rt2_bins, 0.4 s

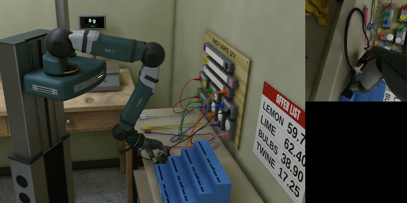R 423 177 6, 77 -19 -61, 25 97 0, 15, tips 17 26 107, 17 68 108, 6 43 74. Base. Camera 879 -1002 854, -37 83 -41, 91 41 2

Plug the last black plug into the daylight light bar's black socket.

0 128 128 126 128 128 128 215 128 128 128 128 128 128 128 128 128 128 128 128
